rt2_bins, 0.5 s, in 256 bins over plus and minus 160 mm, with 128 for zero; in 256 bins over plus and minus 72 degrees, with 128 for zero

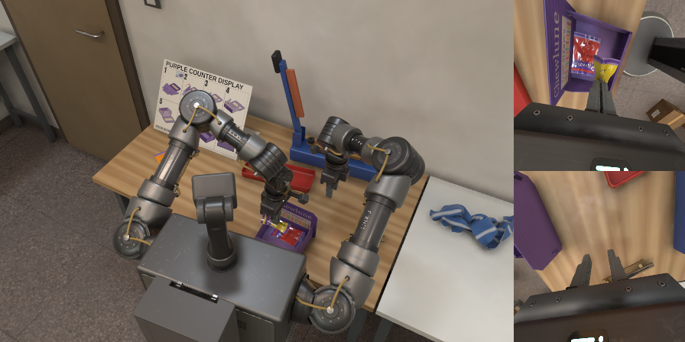R 560 -138 131, 0 0 -100, 99 -16 0, 31. L 384 -6 123, 0 0 -100, -98 17 0, 2. Base. Camera -423 -307 1244, 63 28 -72, 38 -92 -3

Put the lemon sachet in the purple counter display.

0 128 127 128 128 128 128 184 126 115 122 128 128 129 247 128 128 128
